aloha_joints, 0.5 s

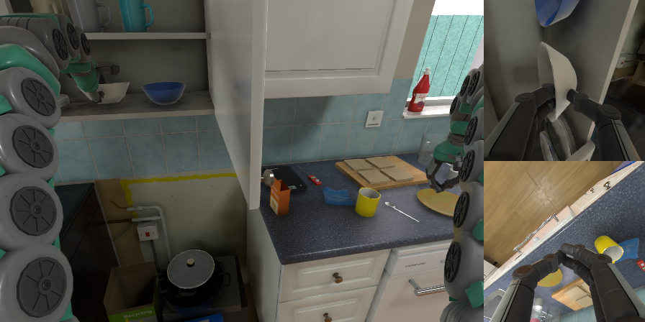R joints 38 15 -1 5 2 35 -95, 620 -620 1122, 11 -8 -99, 50 87 -1, 0, tips 0 -6 144, 12 3 146, -12 3 146. L joints -8 11 9 6 -17 21 -1, 845 365 1363, 82 15 -55, -54 -10 -83, 0, tips 0 10 144, 12 -5 146, -12 -6 146. Camera 42 -6 1521, 89 -6 -46, -7 -100 0
[-0.140, 0.192, 0.163, 0.112, -0.303, 0.363, -0.010, 0.00, 0.000, 0.010, 0.144, 0.012, -0.005, 0.146, -0.012, -0.006, 0.146, 0.656, 0.268, -0.021, 0.090, 0.030, 0.613, -1.662, 0.00, 0.000, -0.006, 0.144, 0.012, 0.003, 0.146, -0.012, 0.003, 0.146]

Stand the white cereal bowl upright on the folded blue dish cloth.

[-0.021, 0.059, 0.118, 0.296, -0.404, 0.225, 0.157, 0.00, 0.000, -0.015, 0.130, 0.012, 0.018, 0.133, -0.012, 0.016, 0.133, 0.656, 0.268, -0.021, 0.090, 0.029, 0.612, -1.662, 0.00, 0.000, -0.005, 0.144, 0.012, 0.002, 0.145, -0.012, 0.002, 0.145]
